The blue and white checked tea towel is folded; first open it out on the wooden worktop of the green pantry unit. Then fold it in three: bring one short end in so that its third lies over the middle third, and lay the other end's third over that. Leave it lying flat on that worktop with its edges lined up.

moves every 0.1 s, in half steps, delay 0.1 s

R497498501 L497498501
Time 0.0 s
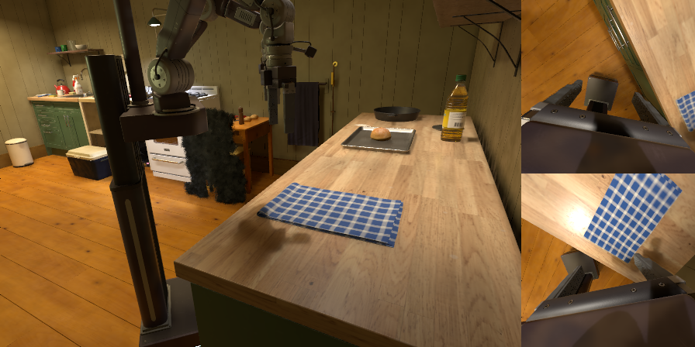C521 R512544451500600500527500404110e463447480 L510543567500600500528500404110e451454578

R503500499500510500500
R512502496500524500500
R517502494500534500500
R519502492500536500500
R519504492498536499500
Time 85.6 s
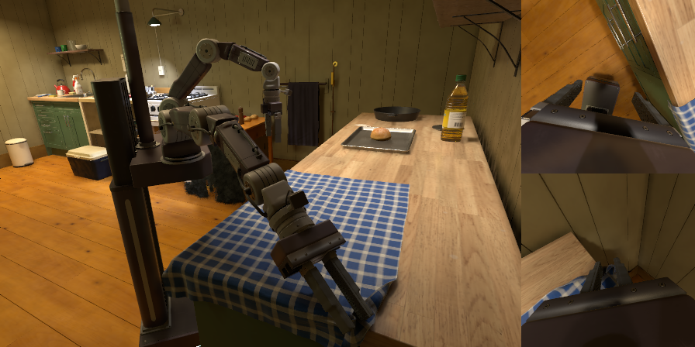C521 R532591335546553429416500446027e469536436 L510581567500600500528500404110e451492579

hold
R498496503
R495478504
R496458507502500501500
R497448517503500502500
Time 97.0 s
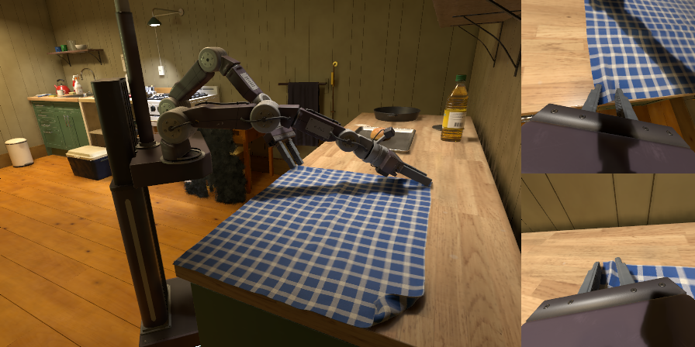C521 R623593468588546486485500401032e503542486 L530594515544576453427500432031e456500566

hold
R496500502501500503496 L497502501500500500496
hold
R497502501500500500496 L496504502502500501496
L496504502
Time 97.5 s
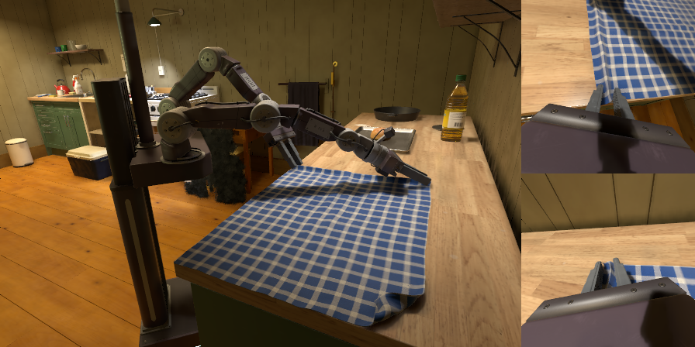C521 R623593468587547486485500401020e503542486 L530594515544576453427500432019e456500566

R497500501499500502496 L497504501499500502496
hold
R499502502500500500496 L498502503500500500496
hold
R497502501500500500497 L497504501502500501497
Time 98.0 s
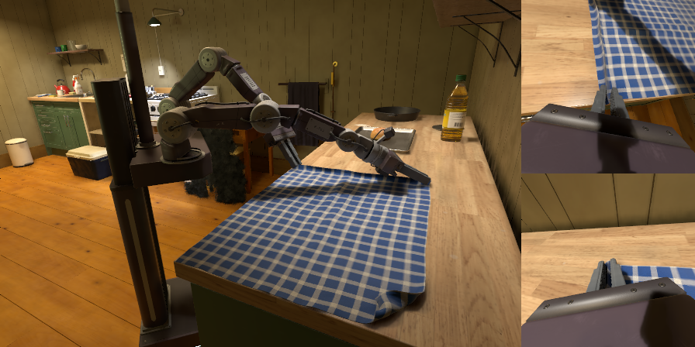C521 R623593468587546486485500401013e503542486 L530594515544576453427500432012e456500566

hold
R497500501499500502497 L497504501500500500497
hold
R496502502502500501497
hold
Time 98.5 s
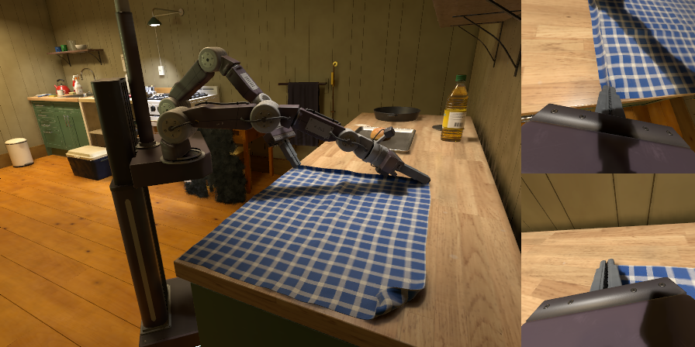C521 R622593468587547486485500401002e503542486 L530594515544576453427500432002e456500566

L499504502502500501497
hold
hold
R499502502499500502506 L496502502500500500506
hold
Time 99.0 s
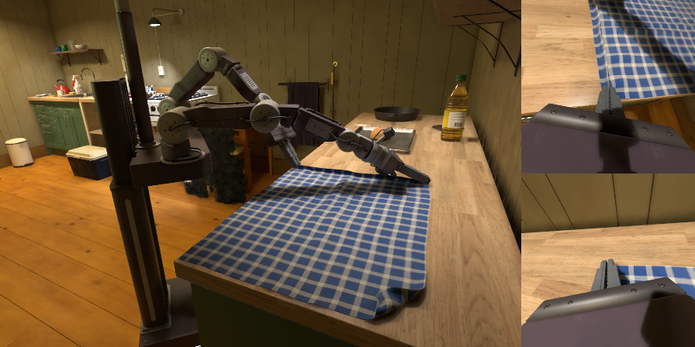C521 R623593468587547486485500401002e503542486 L530594515544576453427500432002e456500566

hold
hold
hold
R490486489512508500500 L492488490501508498500
R484470476523518497500 L486470480503518495500
R481454465525520496500 L481456470502522492500
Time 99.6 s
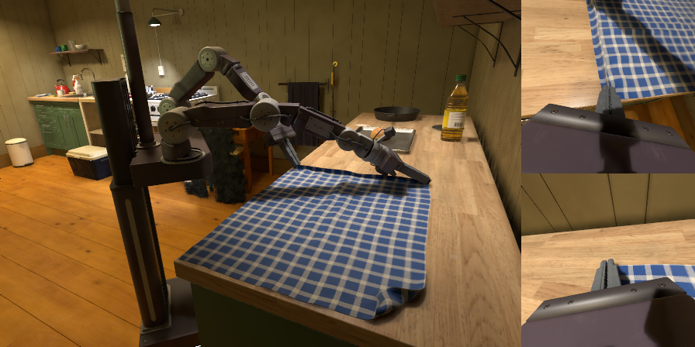C521 R621591465587548485479508403002e502537485 L529591512543576451423502437002e454498566

R475446460525520496500 L476450462502522492500
R469440451525520496500 L471442455503524490500
R467436443525518496500 L470438449503524490500
R466436440525518496500 L471438448501522491500
R466440440525518496500 L471440448501522491500
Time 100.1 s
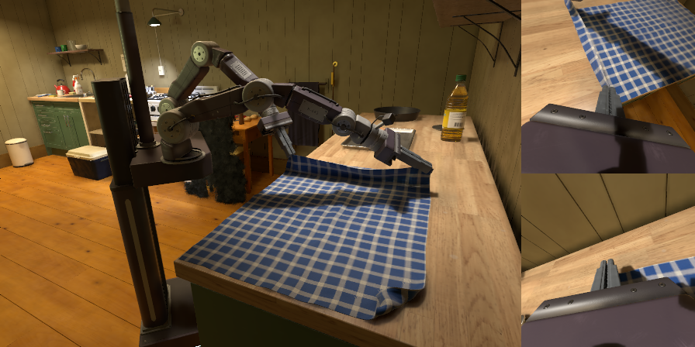C521 R614576452585549481462531413002e497522480 L522577500538574445412511454002e448493564

R465450442526518495500 L469448447502522489500
R464462444526518495500 L471458448502522489500
R464476444524518495500 L471474448501522491500
R465490442524520495500 L471488448501522491500
R467502443525520496500 L471500448500522488500
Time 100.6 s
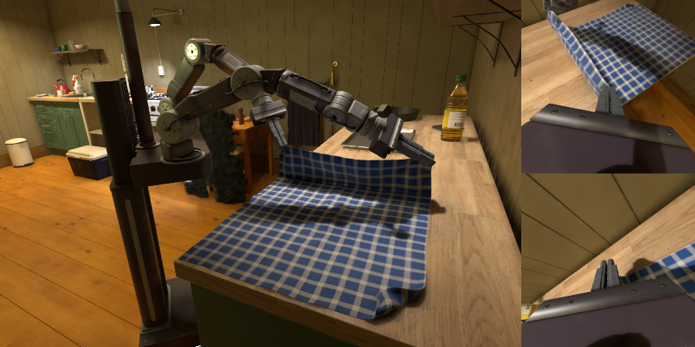C521 R606567436584550478451551430002e492515473 L515568485533572439406520473002e444492560

R467510443525520496500 L471510448500522488500
R464516444525520494500 L471516448499522490500
R463520445525520494500 L471520448501522491500
R464522444524520495500 L471522448500522488500
R464526444524520495500 L471526448500522488500
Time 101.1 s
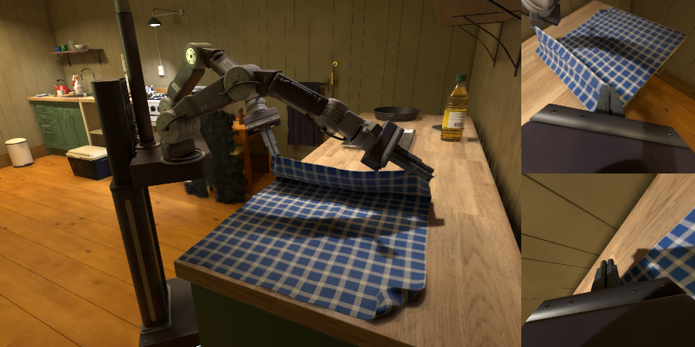C521 R597572420582552475443568454002e488515466 L507573471527570434405529493002e445497554

R466528445523520493500 L471526450500522488500
R465530446523520493500 L470528449499522490500
R465532449525520494500 L470528449499520490500
R465532449525522494500 L470528449497520489500
R465530449523522493500 L470528449497522489500
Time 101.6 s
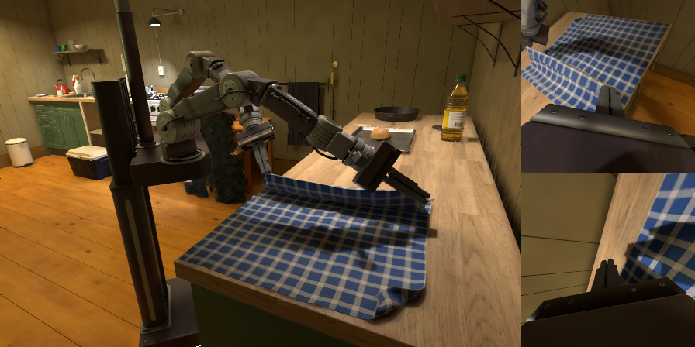C521 R589581405580553472441579482002e486519459 L500581457520568429408539511002e447505546

R468532453523520493500 L471530450498522487500
R470528457523520493500 L472528453498522487500
R472526460523520493500 L476524458497520489500
R476520467517516494500 L479520464498516492500
R478518471512512496500 L481516470499512495500
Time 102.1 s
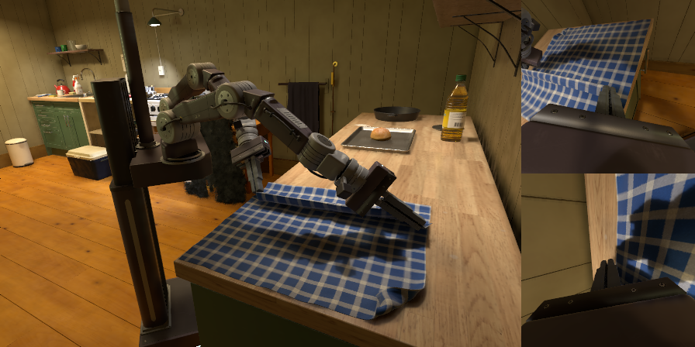C521 R582589393578554469445583508002e484525453 L494588444513565425416547527002e448515538

R482514475507508497500 L482514475
R485510479 L485512482
R490504489500500500500 L489506491
L496500500
hold
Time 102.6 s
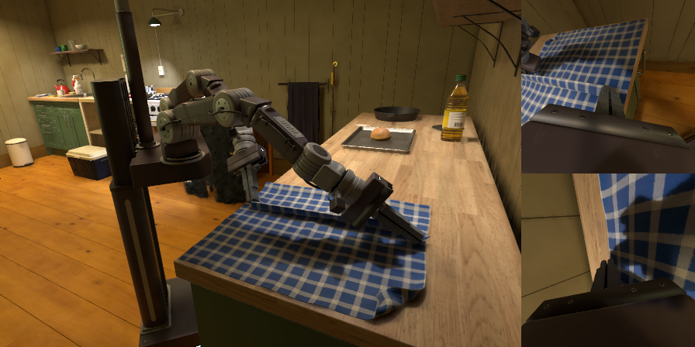C521 R579592388578555469446583513002e483528450 L491591439512565425417548529002e447518536

hold
hold
hold
R496496502512510496500 L496498502501506491500
R493494503525518489500 L496498502500512484500
R493494503529520487500 L496498502500514484500
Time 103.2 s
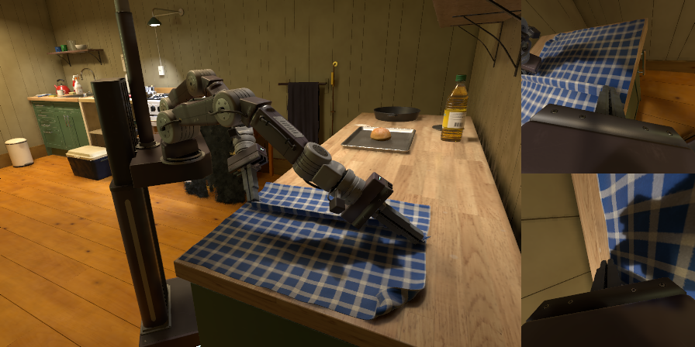C521 R579592389577555469449584520002e483528450 L491591439512564425420552531002e447518536

R495494504529522487500 L498498503501512487500
R495494504530522488500 L498498503504512486500
R495494504530522488500 L496498502504512486500
R495494504530522488500 L496496502502512485500
R495494504529522487500 L496496502501512487500
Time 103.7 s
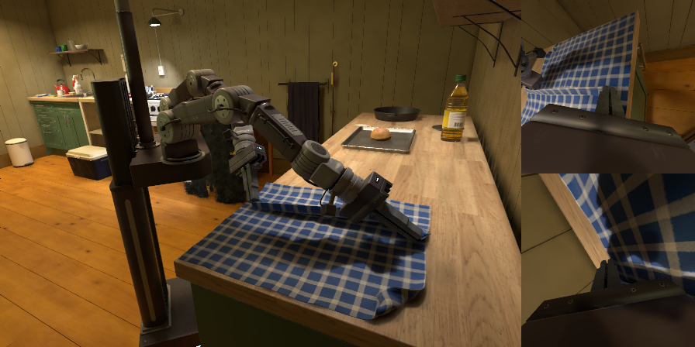C521 R578591389578555469465579551002e482526450 L492591439512564425432561541002e447518536

R495494504529520487500 L495498504501512487500
R496494502528518489512 L495500504503512488512
R496494502517512494500 L496498502502508492500
L496498502
hold
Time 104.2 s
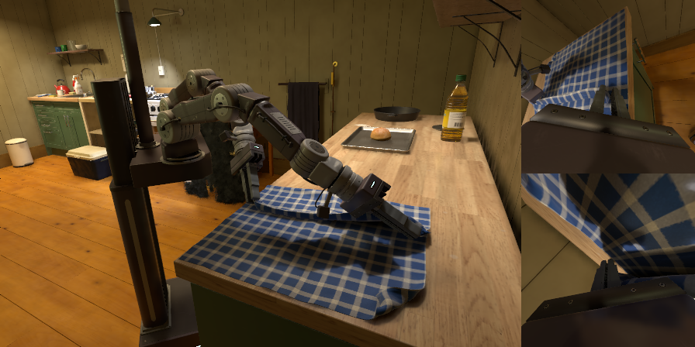C521 R578590389578555469481568571014e482525450 L491591439512564425442566547014e447518536

hold
hold
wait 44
R496498500 L495498501
R492496486 L484500493498502499500
R488496470 L471500483498504499500
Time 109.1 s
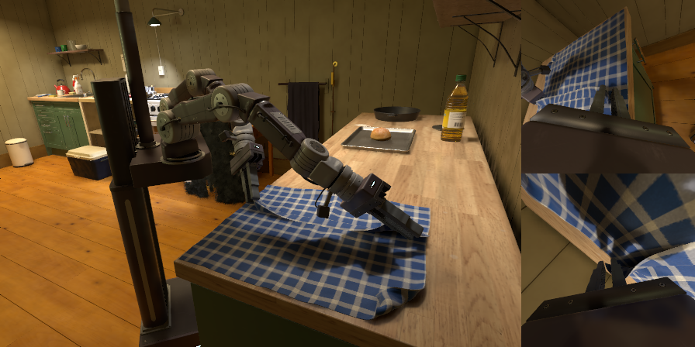C521 R577589388578555469481568571014e482526450 L490591439512564424442567547014e447518535

R483496458495496501500 L462500475501504503500
R481492454488492504500 L460496474500502507500
R481480461480490507500 L466484480497496512500
R480466472476488509500 L475470487497490517500
R482454487475486511500 L487454499497486521500
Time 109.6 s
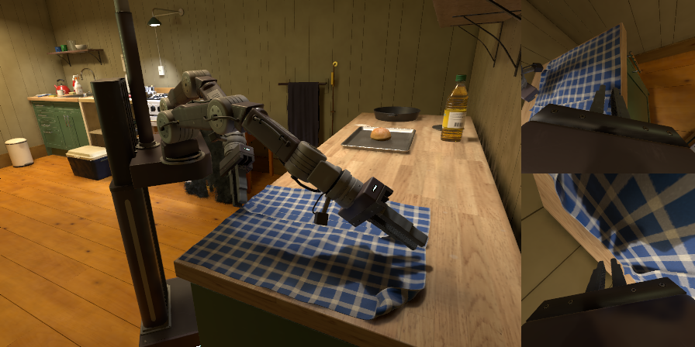C521 R573586377577555468472575560014e479531445 L482588432508564424436562546014e443518533

R484450495476488509500 L493446508498486520500
R490468501485492505500 L497464510499490513500
R495488501495498501500
hold
hold
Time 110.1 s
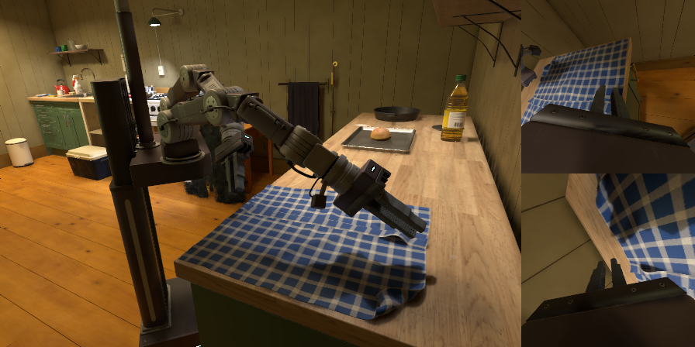C521 R571580376577554466465580550014e478527446 L481581433507564424427555540014e442514535

hold
hold
R499496506
R498496508 L498498503
hold
L498498503
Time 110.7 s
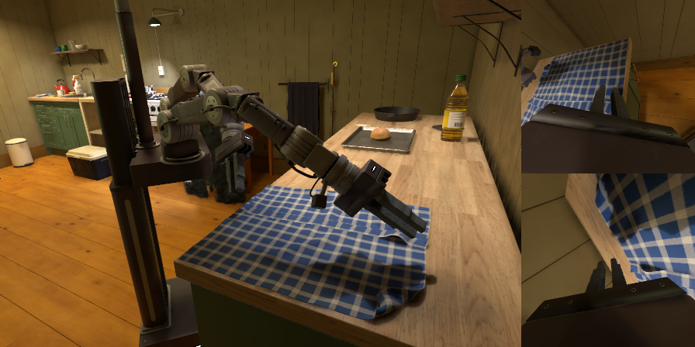C521 R571580376577554466466580550014e478526446 L481581433507564424427555540014e443514535

hold
L498498503
R500498504490492506507 L500500507499498506497
R504500509471480513500 L507502516495492516500
R508500514460472520518 L513504522491488523497
R510500515454470522500 L513504524489486526500
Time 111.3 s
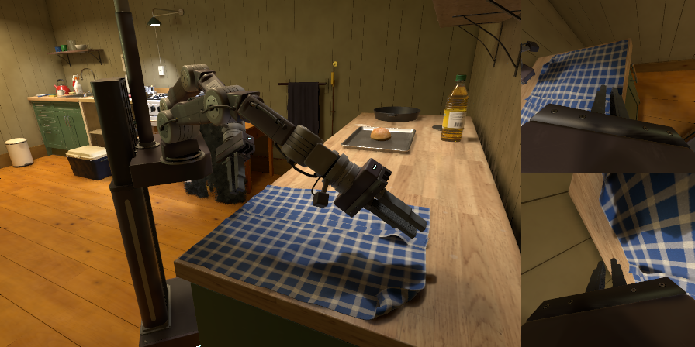C521 R572580377576555466456583535032e479526447 L483581435505563422421550536007e444514536

R510500515454470522511 L512506523491486527500
R508500514454470522500 L511506521492486525500
R506500513456468523511 L509506520492486525500
R508502514456468523500 L510506518491488527500
R508502514457470521505 L509508517493488528503
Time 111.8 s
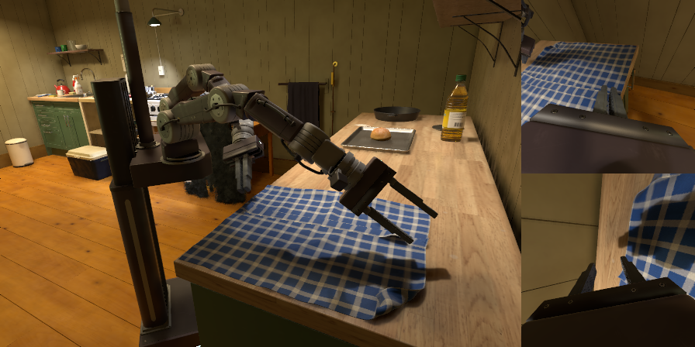C521 R575580380575556464436575485054e481526449 L486583440501557418408532521007e449515539

R507504511456470523500 L506508513493490528503
R507506511456468523500 L504510512493490528503
R506508513456468523500 L504510509493490528500
R506508513456470523500 L504510509495490525497
R506508510456470523500 L502510508496492519500
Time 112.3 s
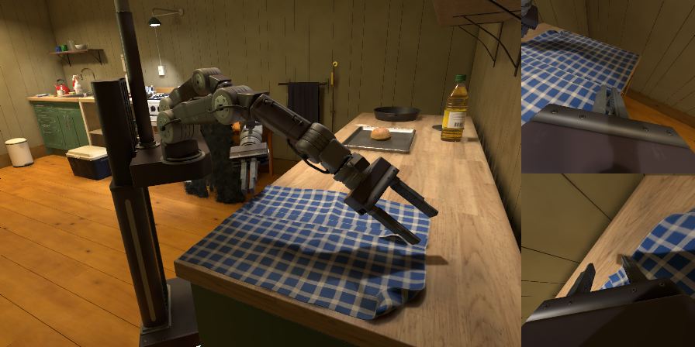C521 R578583383573557463434545440059e483527451 L488586443495551414401507510005e453519541

R506510510456468523500 L501510505496496511500
R506512510456468523500 L498512503497498505500
R507516509463474520500 L498514503
R506520506473482514500 L498514503
R505524503485490510500 L499514502
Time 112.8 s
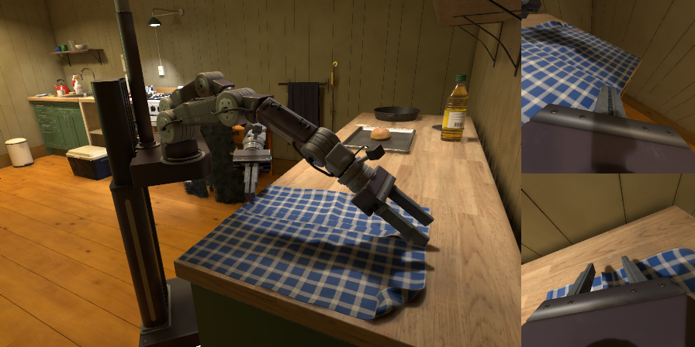C521 R581587385572557461449505414059e485530452 L489589444494548413400500507005e455522541

R505528503 L497514501
R503522502 L497510501
hold
R496500502498500499500
hold
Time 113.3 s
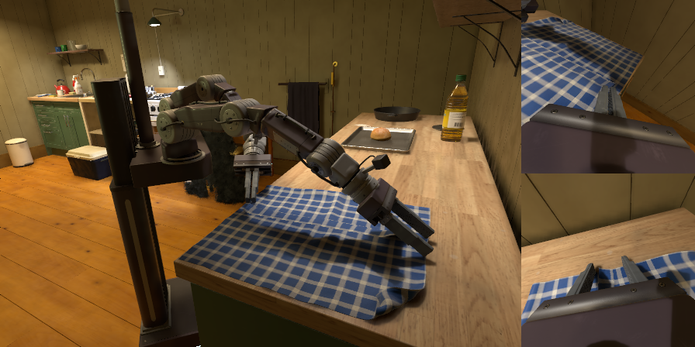C521 R583593385571558460451500413059e487535452 L489592443494548413400500507005e455523540

hold
hold
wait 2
R496496500 L497498501
hold
hold
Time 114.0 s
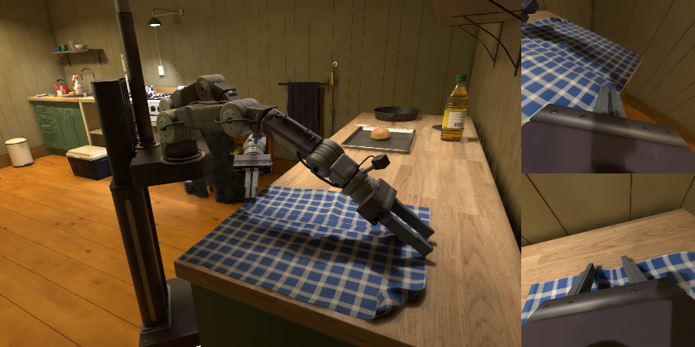C521 R582592384571557460451499413059e486535452 L489592443494548413400500507005e455523540

hold
R493498496 L493498491
R487496490 L491496483
R486492489 L490494485
R487488490 L491490488
R488484493 L493486489500500500500
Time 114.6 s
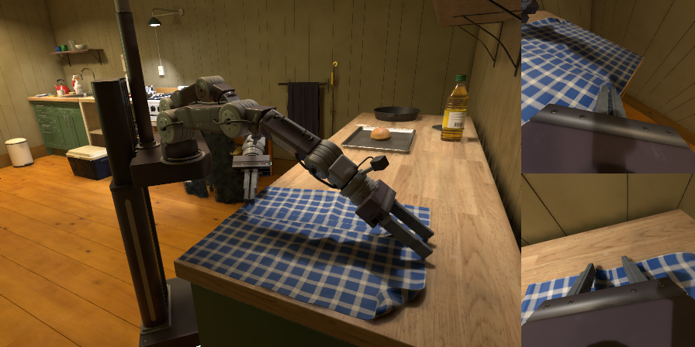C521 R581592382571557460451499413059e485535450 L488592440494548413400500507005e454524538

R485482494 L493482489
R484484493 L491482488
R481486489 L490486485
R478490487 L491490480
R475492483 L488494477
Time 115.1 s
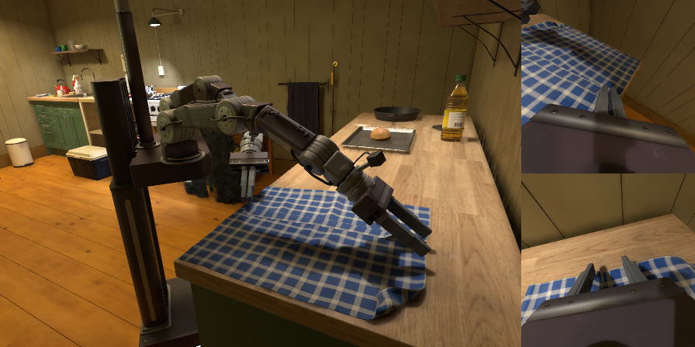C521 R578589379571557460451499413059e483532449 L487588436494548413400500507005e452525537

R476498481 L487498476
R476502481 L485502475
R477504479 L486504480
R481504484 L489504487
R488502493 L492504493
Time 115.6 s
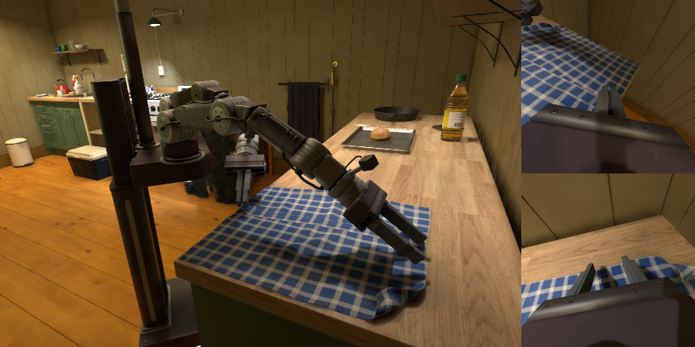C521 R572589373572557460451499413059e481534446 L484589429494549413400500507005e451529534

R493500500
hold
hold
hold
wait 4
R499482509501500498504 L501494514
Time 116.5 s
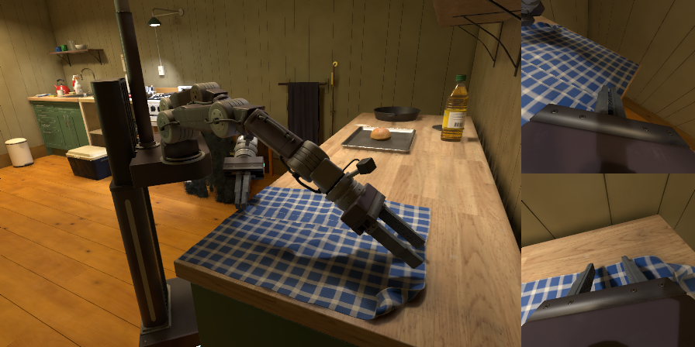C521 R571590372571557460451499413059e480534445 L483589429494548413400500507005e450529533

R501466514 L504492525
R505464526 L506492529
R509476536 L506496529
R511488539 L506500525
R512496542502498501500 L505504519
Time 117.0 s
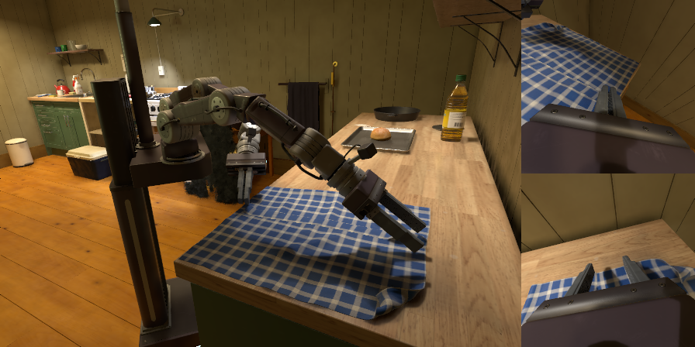C521 R574584379572557460451500413063e481526449 L486588435494548413400500507005e452525536

R512502538 L503506514
R508508533 L501506510
R505512524 L500506504
R501518517 L498506503
R498524511 L496508502
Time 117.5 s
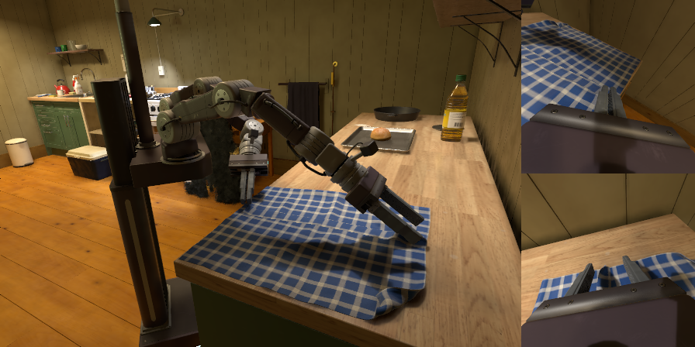C521 R577587386572558461452501412063e483524452 L487590437494548413400500507005e453525537

R497524505 L498508503
R496514502
R496504502
L496500502
hold
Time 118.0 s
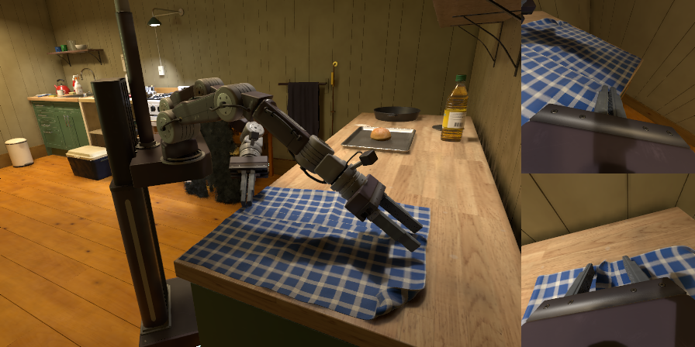C521 R577591387572558461452501412063e484525452 L487591437494548413400500507005e453526537

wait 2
L497500501
L497502501
L496502502
L498502503
hold
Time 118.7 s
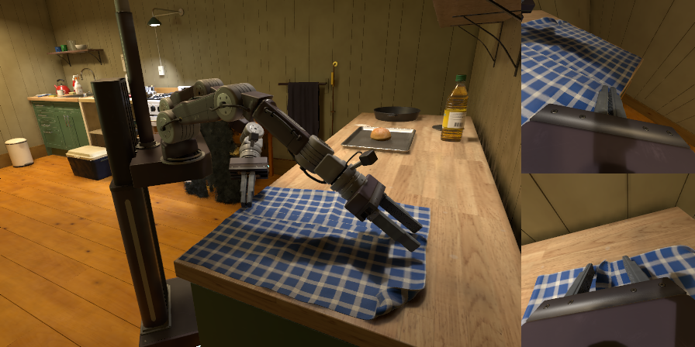C521 R577591387572558461452501412063e484525452 L486592437494548413400500507005e453527537

hold
hold
R504498500498500499496 L496500502
R512498496
R516500493 L497500501
R514500492498502499496 L497500501
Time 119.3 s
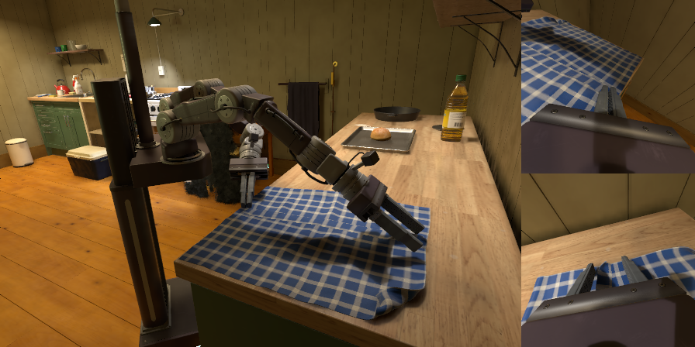C521 R579591386572557461452500412059e485529452 L487593437494548413400500507005e453527537

R508498495 L497502501
R500496500500500500496
hold
R496498502500500500496
hold
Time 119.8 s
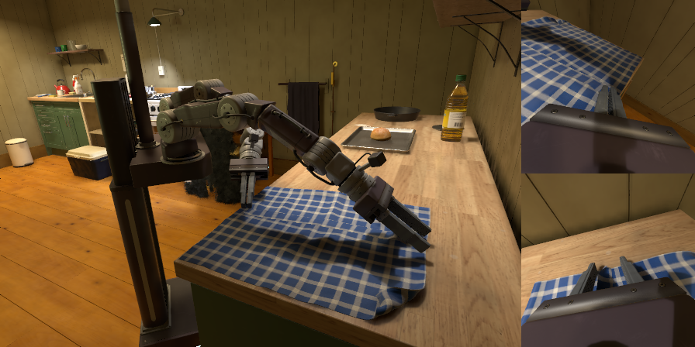C521 R581591385572557460451500413047e485532452 L487593437494548413400500507005e453527537

R499498502500500500496 L498502503
hold
R496498502500500500496
hold
R496496502498500499496
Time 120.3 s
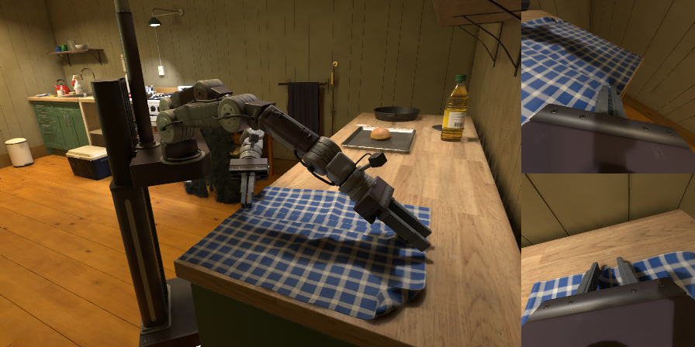C521 R581591385572557460452500413039e486532452 L487593437494548413400500507005e453527537

hold
R498498503500500500496
hold
R497498501500500500496
hold
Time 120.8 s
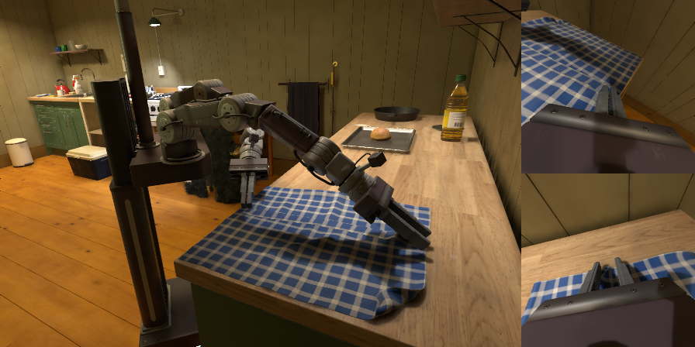C521 R581591385572557460451500413027e486532452 L487593437494548412400500507005e453527537

R496498502500500500496
hold
R498496503500500500496
hold
R496498502500500500496
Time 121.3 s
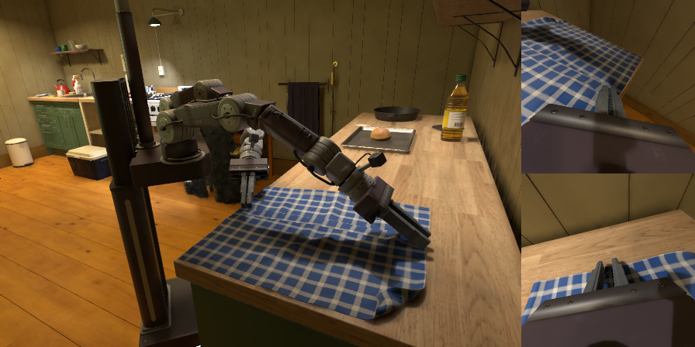C521 R581591385572557460451500413019e486532452 L487593437494548412400500507005e453527537

hold
R497498501498500499496
hold
R496498502500500500497
hold
